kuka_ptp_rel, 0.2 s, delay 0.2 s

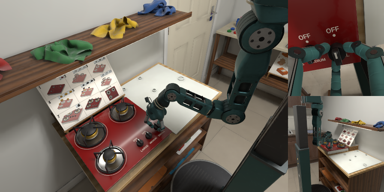R joints -29 -9 121 10 -72 166, 337 164 106, 0 0 -100, -72 -69 0, 29, tips 0 -21 152, 20 12 152, -20 12 152. Torso joints 782. Base. Camera -42 585 834, 55 -50 -67, -71 -70 -6

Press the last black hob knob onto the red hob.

PTP_REL {A1 -0.02, A2 -0.13, A3 -1.00, A4 0.05, A5 1.10, A6 -0.18}
GRIP(14.2)
